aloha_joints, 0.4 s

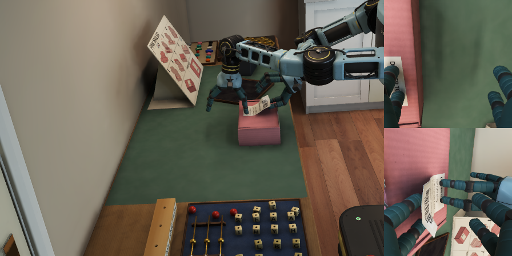R joints 65 13 -82 114 6 -99 80, 503 36 920, 87 3 -50, 49 5 87, 58, tips 19 -37 132, 19 37 131, -19 36 131, -19 -36 132. L joints 86 -1 -76 38 71 -89 -141, 637 41 887, 16 1 -99, 99 3 16, 112, tips 19 63 131, 19 -67 130, -19 -66 130, -19 62 131. Torso joints 604. Base. Camera 536 1602 1640, 13 -88 -46, -99 -9 -11
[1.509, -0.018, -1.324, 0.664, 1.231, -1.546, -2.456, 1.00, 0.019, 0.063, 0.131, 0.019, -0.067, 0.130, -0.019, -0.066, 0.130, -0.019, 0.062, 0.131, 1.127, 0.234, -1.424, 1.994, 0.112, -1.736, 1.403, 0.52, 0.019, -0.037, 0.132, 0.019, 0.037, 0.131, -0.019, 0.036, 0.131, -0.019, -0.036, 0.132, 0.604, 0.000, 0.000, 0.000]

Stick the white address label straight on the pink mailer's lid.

[1.497, -0.001, -1.333, 0.699, 1.214, -1.521, -2.433, 0.88, 0.019, 0.063, 0.131, 0.019, -0.056, 0.133, -0.019, -0.055, 0.134, -0.019, 0.063, 0.131, 1.123, 0.231, -1.423, 2.022, 0.114, -1.766, 1.406, 0.51, 0.019, -0.037, 0.131, 0.019, 0.037, 0.131, -0.019, 0.037, 0.131, -0.019, -0.037, 0.131, 0.603, 0.000, 0.000, 0.000]
